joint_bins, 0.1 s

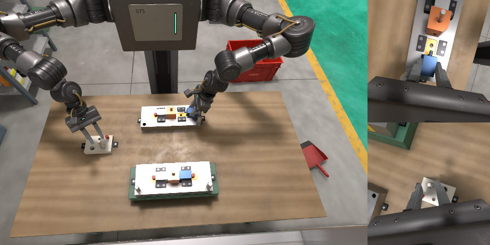R joints 107 50 -112 117 -53 -12 -55, 565 -259 102, 43 25 -87, 50 -87 0, 30. L joints 107 36 -114 125 -50 5 -92, 437 136 76, -1 -36 -93, -100 1 0, 30. Torso joints 699. Camera 926 38 836, -49 7 -87, 7 100 3

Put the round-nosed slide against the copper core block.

127 128 128 127 129 127 127 70 127 128 128 127 128 127 127 0 128
